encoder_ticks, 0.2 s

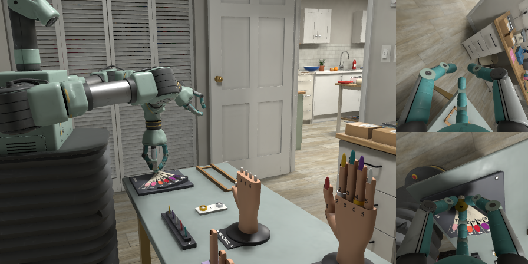R joints 97 -17 -108 84 -105 84 -66, 379 183 804, 0 0 -100, 76 -65 0, 18, tips 0 -18 147, 15 6 146, -15 11 146. L joints 100 66 -98 109 -157 83 38, 611 447 971, 71 28 -65, 66 7 75, 26, tips 0 21 146, 18 -11 147, -18 -11 147. Torso joints 274. Base. Camera 295 -1040 1201, 20 96 -21, 98 -21 -3
3151,1859,814,3003,851,2999,1298,18,0,-18,147,15,6,146,-15,11,146,3185,2805,936,3284,265,2993,2478,26,0,21,146,18,-11,147,-18,-11,147,274,0,0,2048

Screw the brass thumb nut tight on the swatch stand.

3135,1866,833,3008,822,3028,1679,3,0,-1,139,-6,2,135,0,-8,134,3185,2805,936,3285,264,2994,2478,26,0,21,146,18,-11,147,-17,-11,147,274,0,0,2048
